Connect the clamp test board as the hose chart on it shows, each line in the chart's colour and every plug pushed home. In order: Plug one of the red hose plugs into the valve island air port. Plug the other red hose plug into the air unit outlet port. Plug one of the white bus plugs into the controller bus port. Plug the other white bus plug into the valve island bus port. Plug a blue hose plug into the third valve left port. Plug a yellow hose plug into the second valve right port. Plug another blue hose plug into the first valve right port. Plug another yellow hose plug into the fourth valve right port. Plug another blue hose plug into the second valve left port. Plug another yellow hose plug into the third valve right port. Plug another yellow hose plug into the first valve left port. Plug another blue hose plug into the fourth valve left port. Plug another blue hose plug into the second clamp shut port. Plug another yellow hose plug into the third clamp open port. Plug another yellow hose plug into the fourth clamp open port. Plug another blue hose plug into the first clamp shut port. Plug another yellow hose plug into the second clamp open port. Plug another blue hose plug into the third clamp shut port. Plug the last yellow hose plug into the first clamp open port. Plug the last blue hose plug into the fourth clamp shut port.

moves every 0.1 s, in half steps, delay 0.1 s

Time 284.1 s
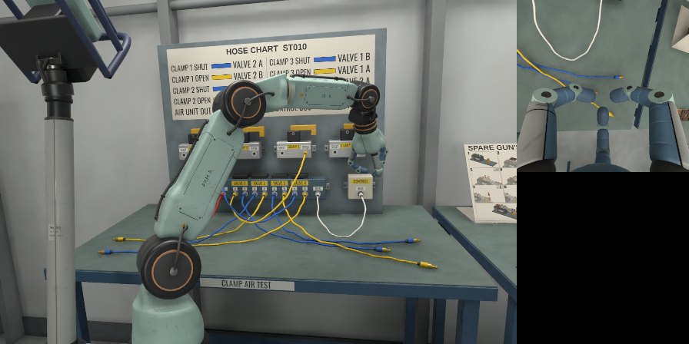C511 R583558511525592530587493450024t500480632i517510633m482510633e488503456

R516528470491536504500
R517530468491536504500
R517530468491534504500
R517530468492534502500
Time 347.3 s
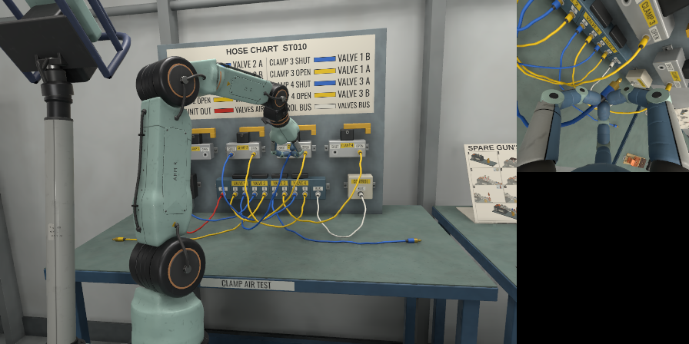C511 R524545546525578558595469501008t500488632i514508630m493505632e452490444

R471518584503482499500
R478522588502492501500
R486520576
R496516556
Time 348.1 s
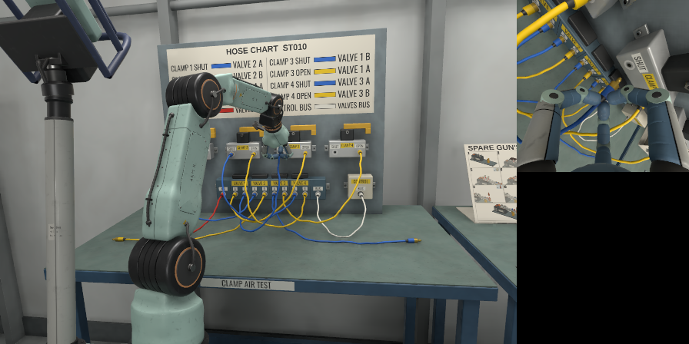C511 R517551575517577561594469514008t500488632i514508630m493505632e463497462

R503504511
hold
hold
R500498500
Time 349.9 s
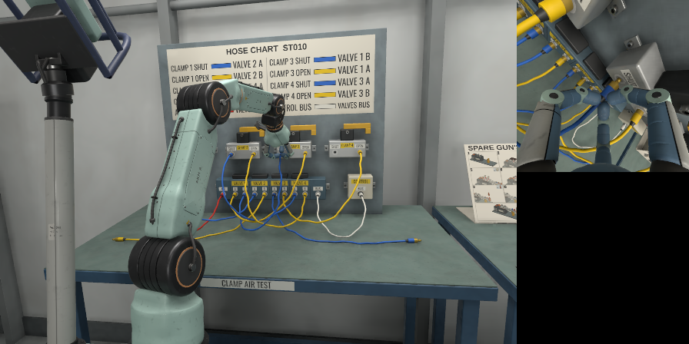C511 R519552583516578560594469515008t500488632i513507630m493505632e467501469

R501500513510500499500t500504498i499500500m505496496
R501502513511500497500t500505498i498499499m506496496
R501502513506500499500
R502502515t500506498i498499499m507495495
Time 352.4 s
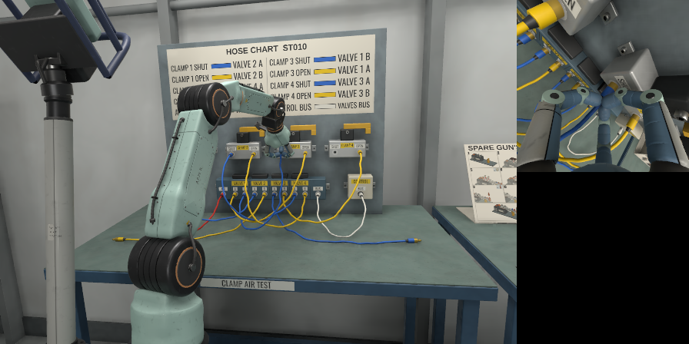C511 R519552586517574565593467514002t500490631i507503626m493507632e467501469

R500500493
Rt500506497i500501501m510491493
Ri501501502m508492494
Rt500507497i499500501m510491493
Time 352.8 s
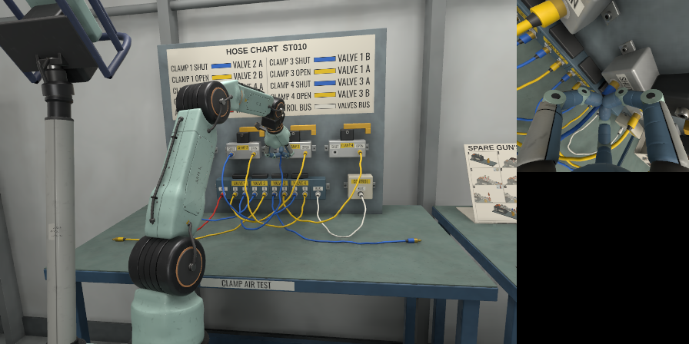C511 R519552585517574565593467514002t500491631i508504627m494507632e466501468

Rt500508495i497499499m511490491
Rt500509494i495498497m513489489
Rt500511493i494497496m515488487
hold
Rt500506495i498500498m509491491
R502500501t500497498i504503502m499497496
Rt500491500i508505504m491502499
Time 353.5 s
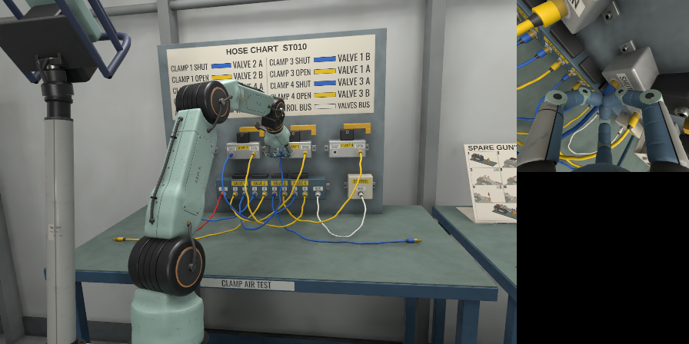C511 R519552585517574565593467514001t500491633i508503628m494507634e466501468

R500500496t500490501m490502500
R497500489t500492501i506504504m490503501
R497498489t500495500i506504502
R499492487t500498500i503502501
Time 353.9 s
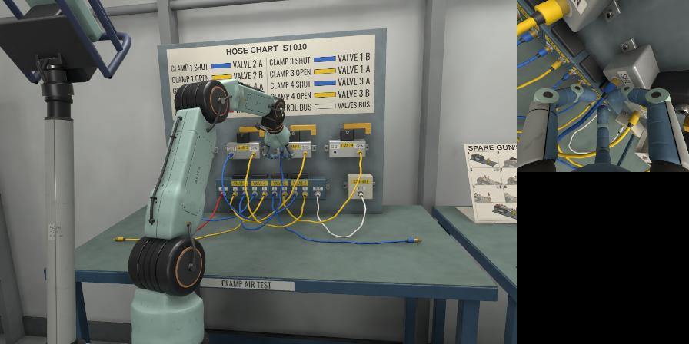C511 R519552583517574565593467514020t500481633i515508632m484509633e466500468

R498484485
R495468474
R494458464
R494458461
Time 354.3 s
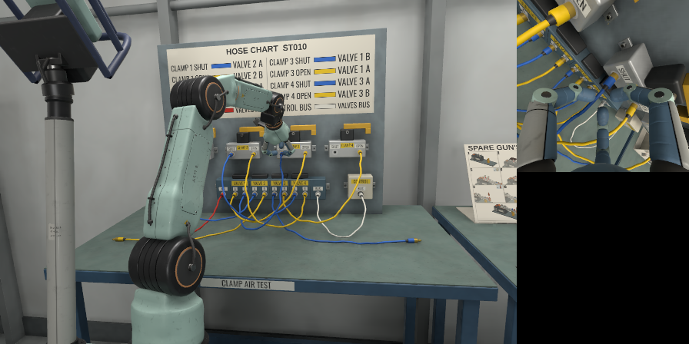C511 R518547579517574565593467513024t500480633i517510633m483510633e464498464

R490464459500498500500
R479460447498490499500
R462458436497482498500
R438470440496476500500
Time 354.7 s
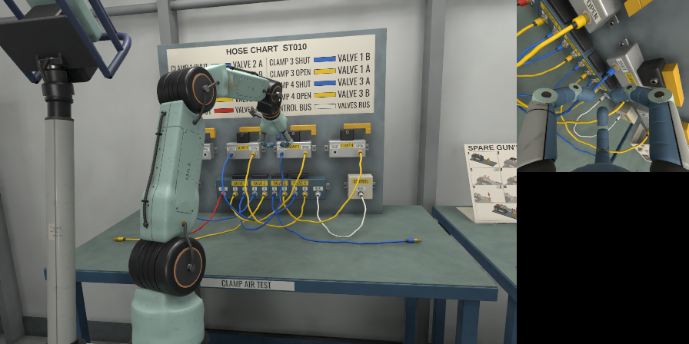C511 R514538568514574566592466518024t500480633i517510633m482510633e460494455

R420486450496472500500
R410498458495470497500
R406506462495468497500
R403508463494468499500
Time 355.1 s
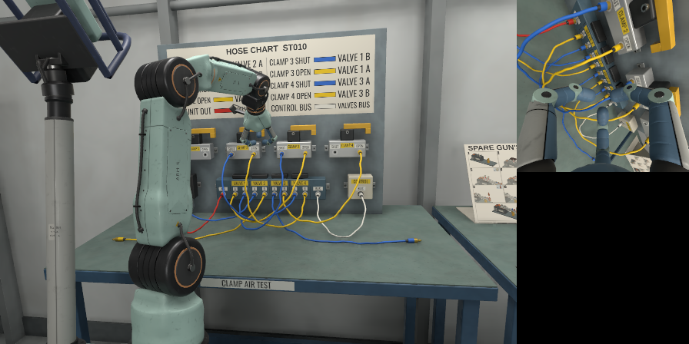C511 R496535558502576565586465538024t500480633i517510633m482510633e452490443

R404508466496468500500
R405508467496470500500
R404508466494468499500
R404506466494468499500
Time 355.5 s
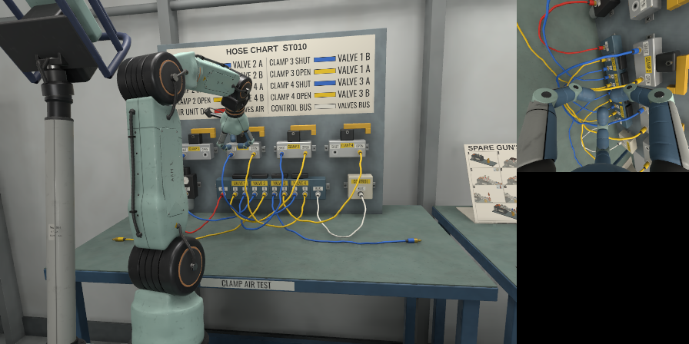C511 R474537550489578562574465557024t500480633i517510633m482510633e447488433

R404506466496468500500
R404510466496468500500
R404512469497468498500
R404514473497468498500
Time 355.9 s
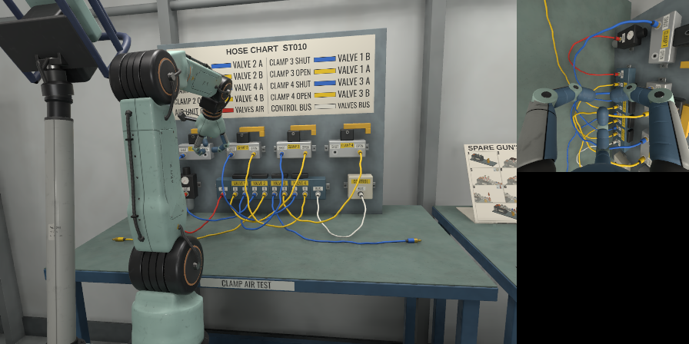C511 R453539543476580555558466574024t500480633i517510633m482510633e446488425

R402518476494468499500
R400524483494468499500
R403530489496470500500
R403538496496468500500
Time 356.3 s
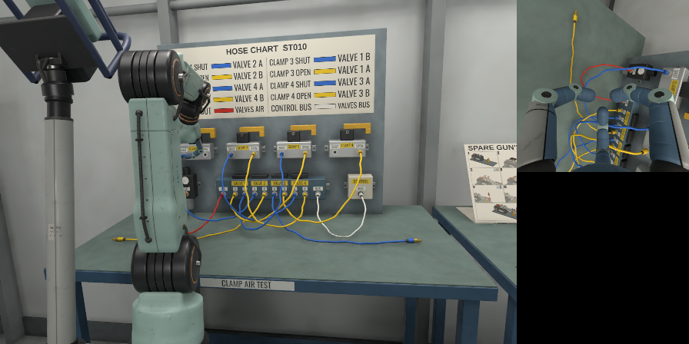C511 R431543538466582546538467586024t500480633i517510633m482510633e450488423

R405544502496468500500
R408548508496468500500
R410552512497468498500
R411554515497468498500
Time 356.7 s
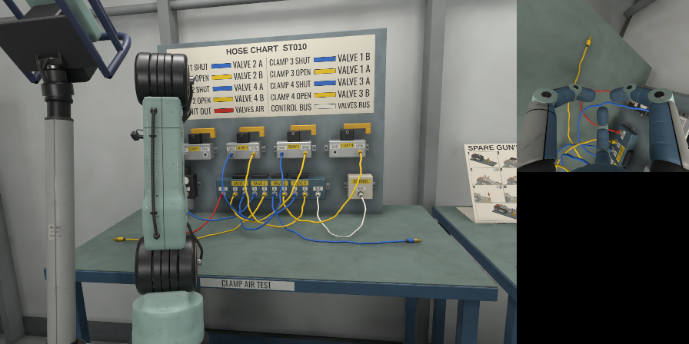C511 R411553539458584534516470594024t500480633i517510633m482510633e453488431

R413556514496470500500
R418562515497470501500
R422568515498470499500
R433578513497470498500
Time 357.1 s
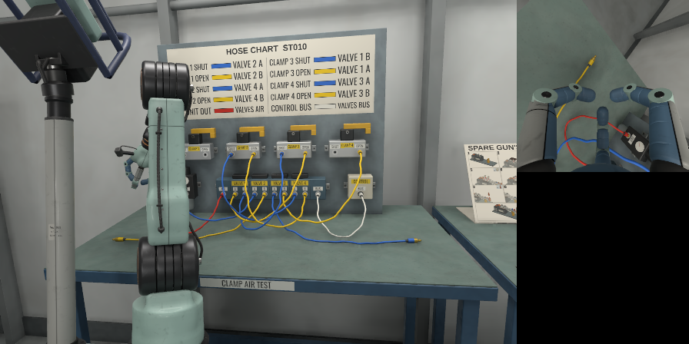C511 R393566542453586522494472596024t500480633i517510633m482510633e450490447

R447588509497470498500
R464594508498476499500
R480598506497484501500
R489598503
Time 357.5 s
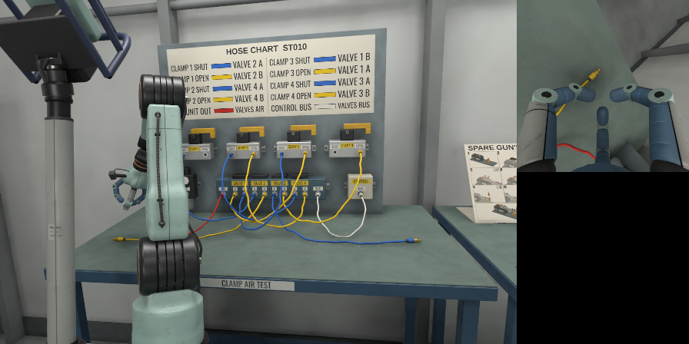C511 R382585544451587510474475593024t500480633i517510633m482510633e443496462

R494594501500498500500
R496576500
R496556500
R496534500
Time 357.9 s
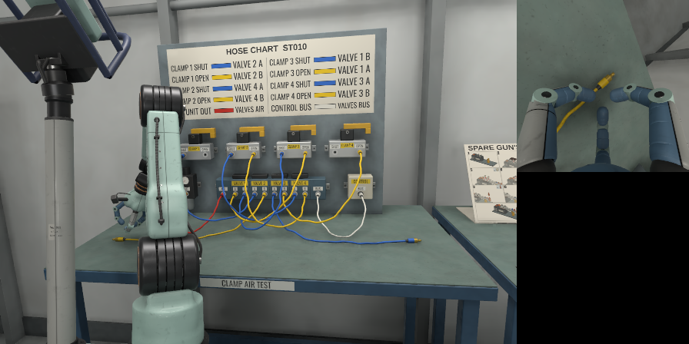C511 R381604544451587508472476593024t500480633i517510633m482510633e440501472

R497520501
R497510501
hold
R500502500
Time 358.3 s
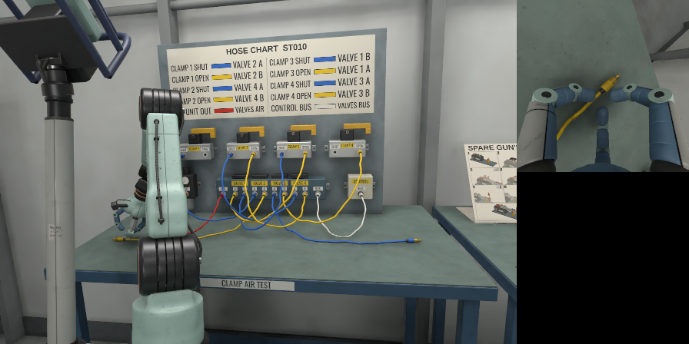C511 R380608544451587508472476593024t500480633i517510633m482510633e439503475

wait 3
R497502501
R496506502500496500500
R494508501
R494510501502496501500
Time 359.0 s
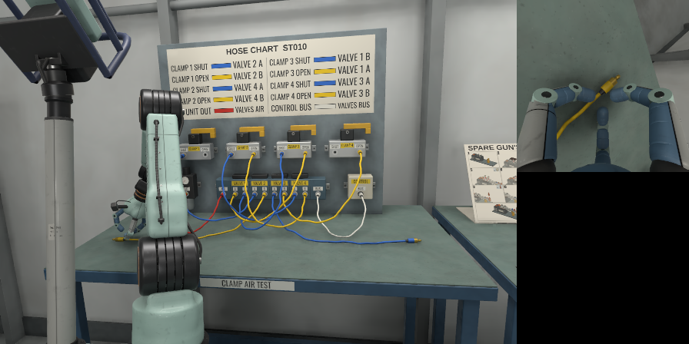C511 R379609545451587507471476592024t500480633i517510633m482510633e438503475

R493510503502494501500
R495508504500494500500
R495508504500496500500
R493510503500496500500
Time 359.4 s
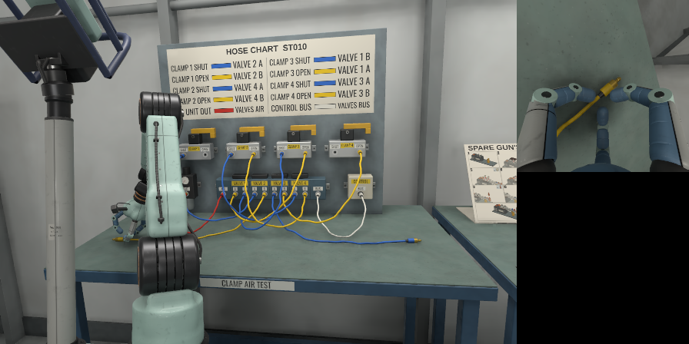C511 R378611545450587506467475591024t500480633i517510633m482510633e437505477

R493510503500494500500
R496508502
R497508501
R498508499
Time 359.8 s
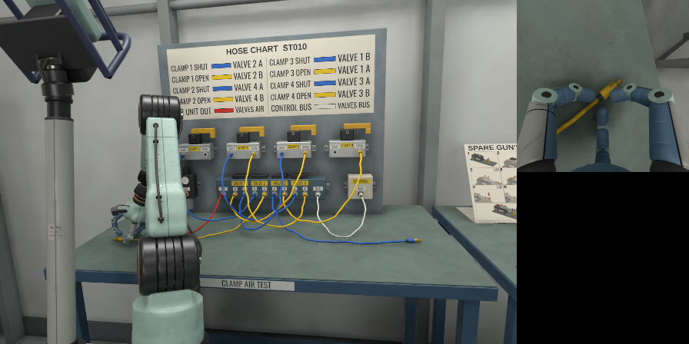C511 R377613546450587505465475590024t500480633i517510633m482510633e436506479

R500510500
R500510500
R500500500
hold
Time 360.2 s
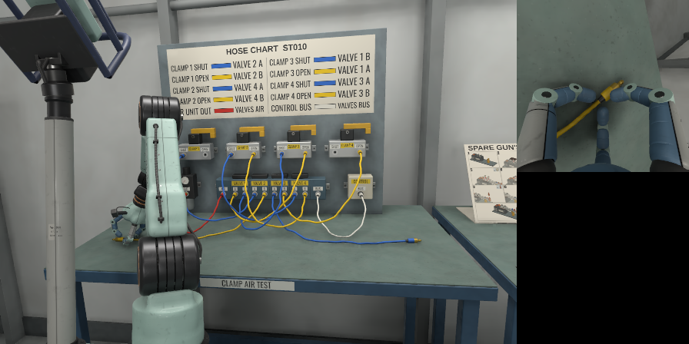C511 R377614546450586505465475590024t500480632i518510633m483510633e436507480

hold
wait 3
Rt500502500i499500500m501499500
R500506500t500506500i495498500m505498500
R500510500
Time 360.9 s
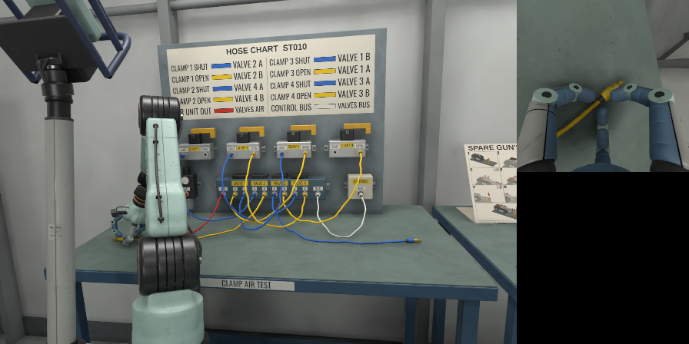C511 R377614546450587505465475590024t500480633i517510633m483510633e436507480

R501512498t500505500m504498500
R502514501t500504500i499500500m504497500
R502516501t500504500m504497500
R500516500t500502500i499500500m504497500
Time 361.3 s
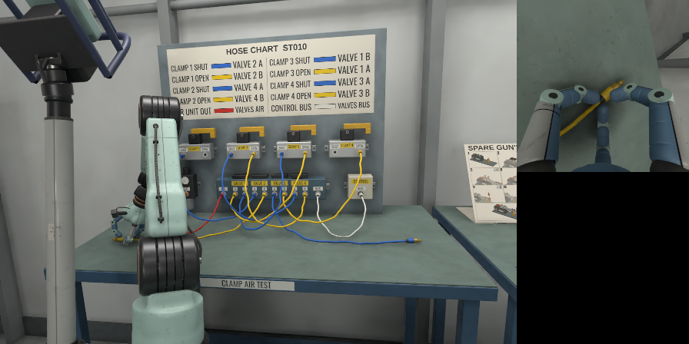C511 R377614546450586505465474590016t500487633i518510632m488507633e436507480

Rt500499500i500500501m504497500
Rt500498500i500500501m505497500
Rt500501499i498499499m502499498
Rt500504498i495498498m504498496
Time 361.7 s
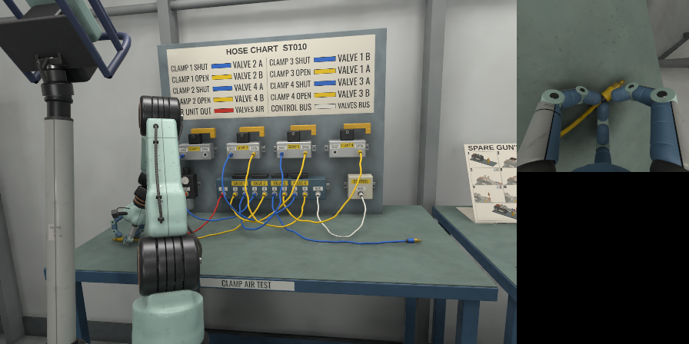C511 R377615546450586505465475590013t500488632i519510632m491505633e436507480

R498504499
R499490502
R502474501
R503460499
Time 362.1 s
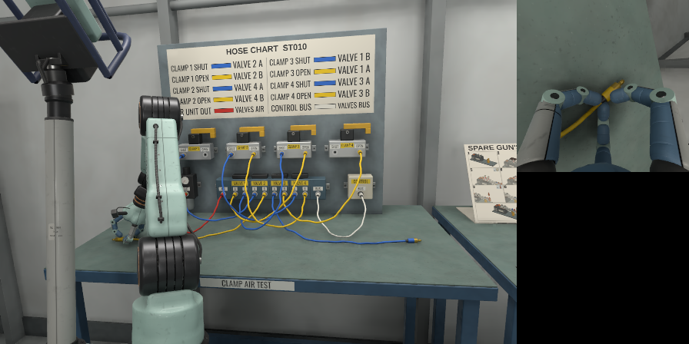C511 R377614546450587504465475590010t500489632i516509630m492506632e436507480

R508450498
R512450500m504496497
R507468500
hold
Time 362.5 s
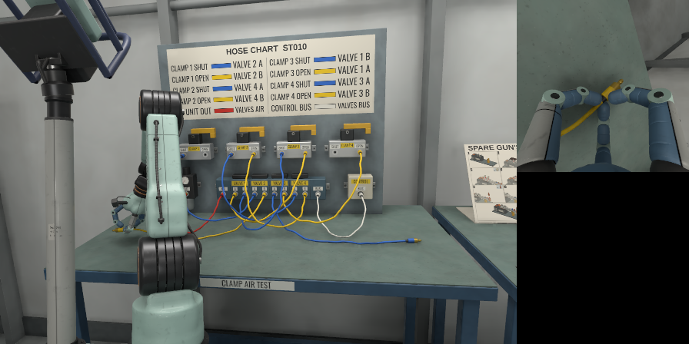C511 R379604546450587505465475590009t500489632i515509630m492506632e438503475

hold
hold
R502498501
R503486502502506501500
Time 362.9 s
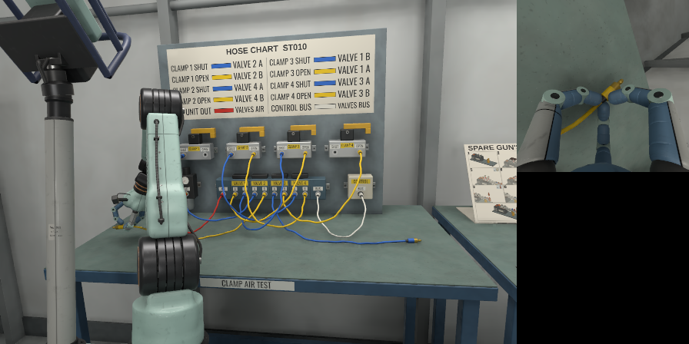C511 R379603546450587505465475590009t500489632i515509630m492506633e439503475

R507470504502516501500
R513452506502526501500
R517438511502532501500
R517432511502534501500
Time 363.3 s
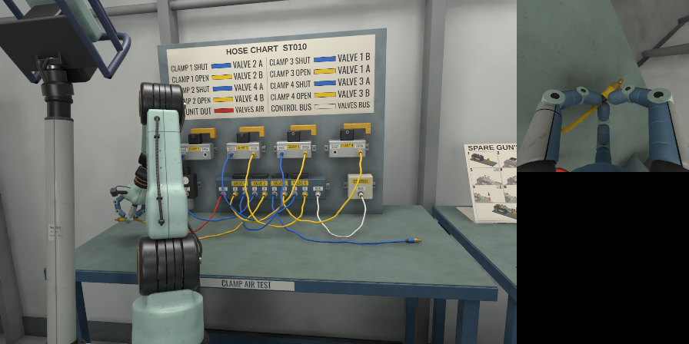C511 R381595547451586513479473594009t500489632i515509630m492506633e440500470

R515434510503536502500
R516432512503538502500
R517434511501536503500
R519434512502534501500
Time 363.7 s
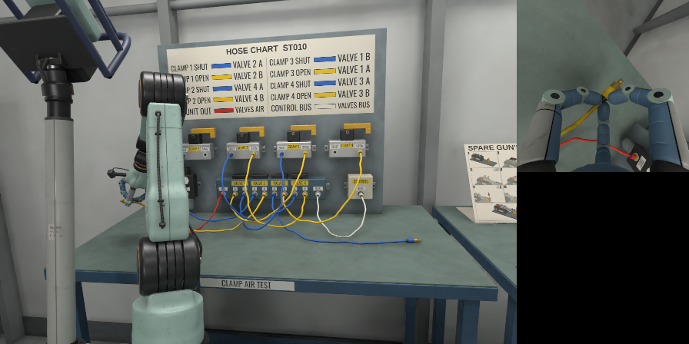C511 R385580550455585528505471596009t500489632i515508630m492506633e444495460

R520434513503534502500
R523436512503536502500
R529440511502536501500
R535444512502536501500
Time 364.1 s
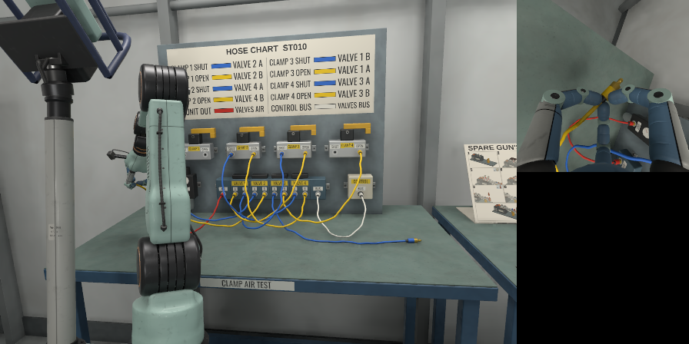C511 R390566553463584541531470590009t500489632i515508630m492506633e447492451

R541450514503536502500
R548454514503536502500
R552458511502536501500
R556466512502536501500
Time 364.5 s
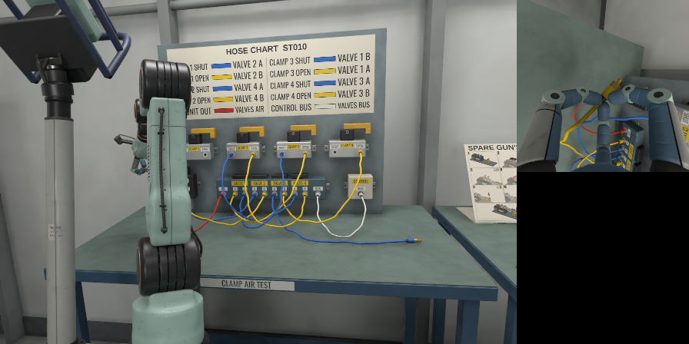C511 R400555556474582551555469578009t500489632i515508630m492506633e450490445

R561472512502536501500
R564476511502536501500
R564478511503536502500
R563482516502538501500
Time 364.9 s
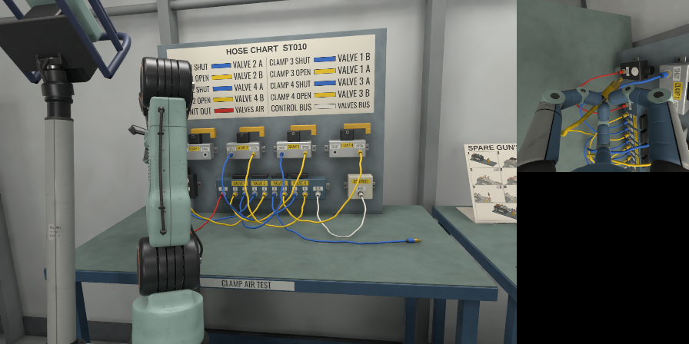C511 R415548558488581557574469559009t500489632i515509630m492506633e451489441

R560486521502536501500
R555492532503536499500
R552498542503536499500
R546506555502534501500
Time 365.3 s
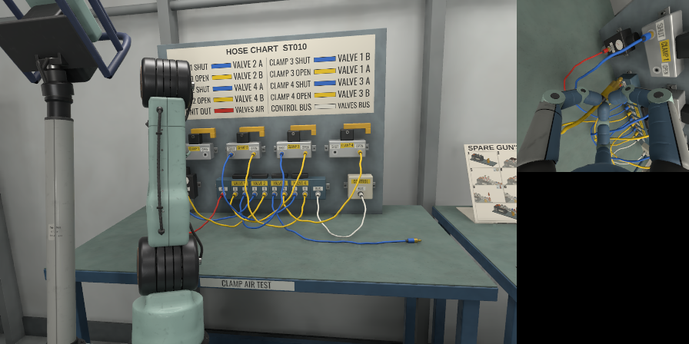C511 R428546563503580560588469536009t500489632i515509630m492506633e451489442

R541514563502528501500
R535520572503518499500
R533520575503508499500
R524518564
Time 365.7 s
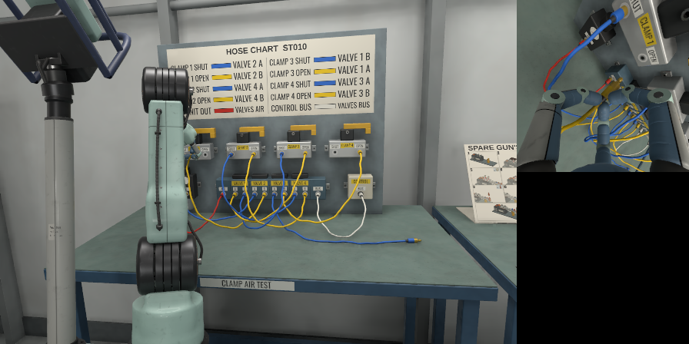C511 R437549577513580559593470520009t500489632i515509630m492506633e448492454

R514514549
R508510536
R505506529
R502506523
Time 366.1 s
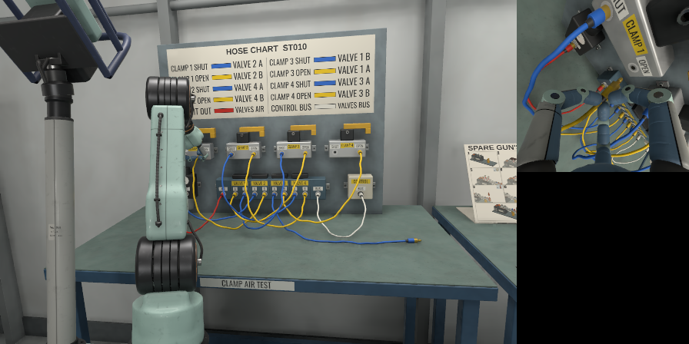C511 R441552588513579559593469520009t500489632i515509630m492506633e447497464

R502504515
R502502508
hold
R500500500
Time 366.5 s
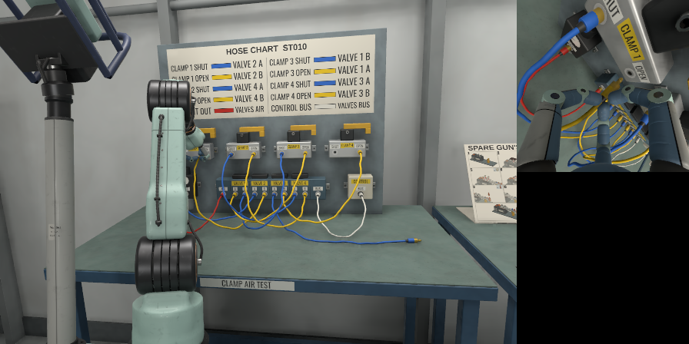C511 R441552591514579560593469520009t500489632i515509630m492506633e447498468

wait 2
R501500503500502500500
R500500507
R503500511503502499500
R503500511503504499500
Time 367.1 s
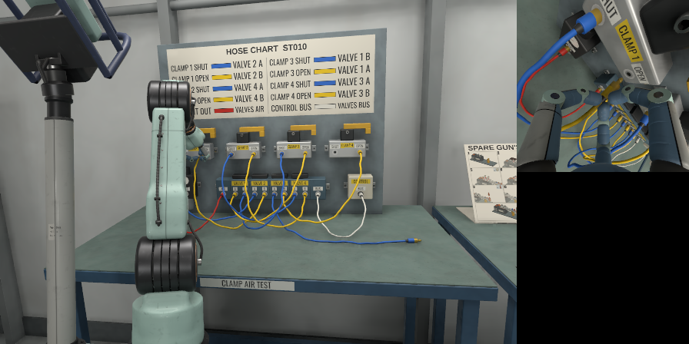C511 R441552592514579560593469519009t500489632i515509630m492506633e446499469

R504500509
R503500511
R503498511503500499500
R503498511
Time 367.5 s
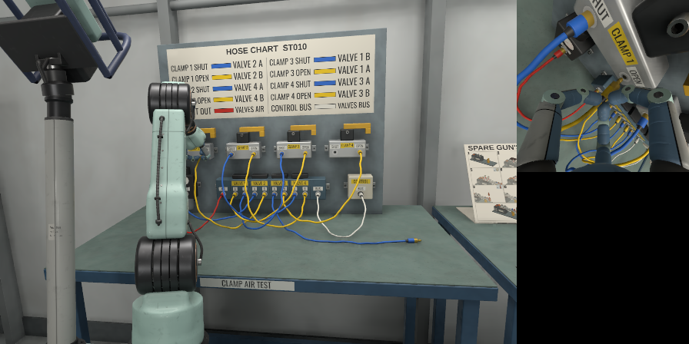C511 R442552594515578560593469517009t500489632i515509630m492506633e446500471

R501498510
R501496510
R502496508503500499500
R503498511507500500500
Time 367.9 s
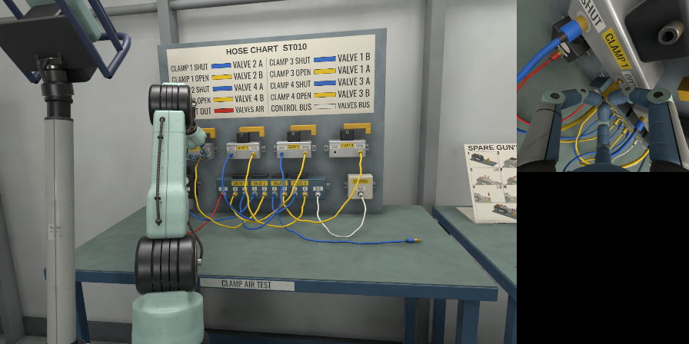C511 R443552596516578561593468516009t500489632i515508630m492506633e446501472

R503502514510500499500t500503499
R502502515i499499500m505496496
R503504514t500504498i498499500m506496496
R505504515t500504499i500500501m505497497
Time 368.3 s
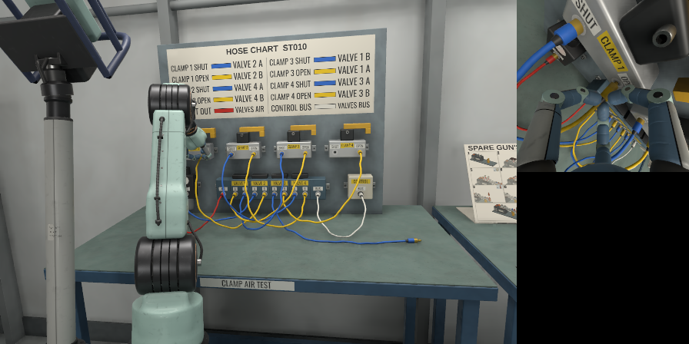C511 R443552598516575565593467515009t500489632i514508630m491505632e446501472

R507506516
R505504515t500504499
R502500515
R501498517
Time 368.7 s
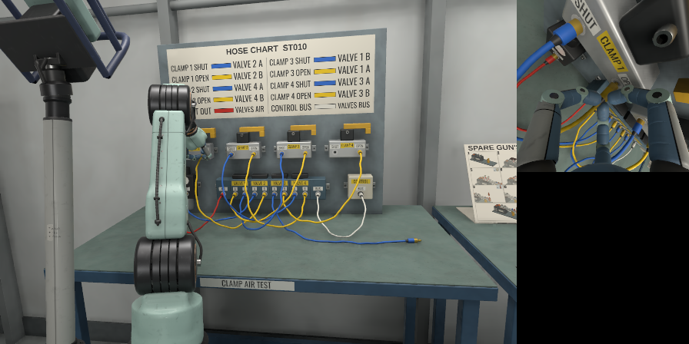C511 R443552598516575565593467515009t500489631i514508631m491505632e446501472

R504502517
R506506518
R506506520
R507506523
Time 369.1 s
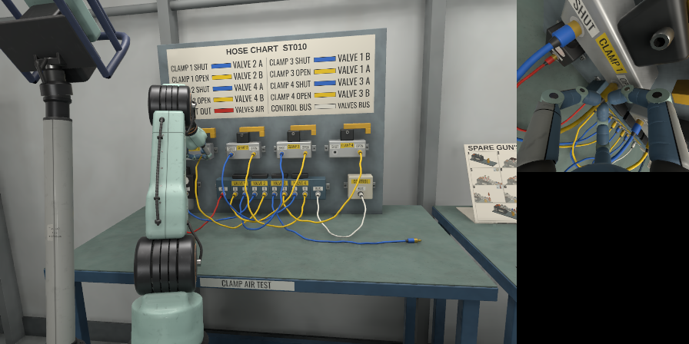C511 R443552598516575565593467515010t500488631i514508631m491505632e446501473

R506506528
R508504533
R507508530
R501506506
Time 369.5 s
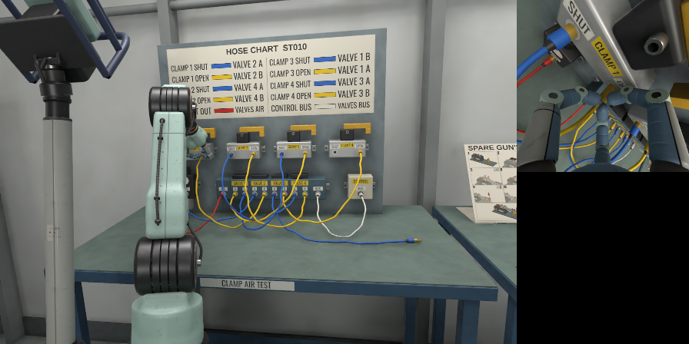C511 R443551600516575565593467515010t500488631i513507630m489505632e446502474

R502508504
Rt500505498i500500499m508496496
Rt500506498i498499499m508495496
Rt500506497i498498498m509495495
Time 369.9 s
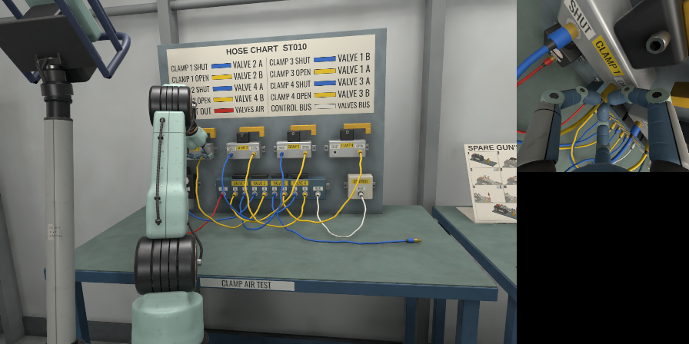C511 R443551599516574565593467515009t500488632i513508630m490506632e446501473

hold
R503506507t500507496i498498498m510494493
R503506502
R502504497t500508496i497499499m511493493
R501502494
R500502493
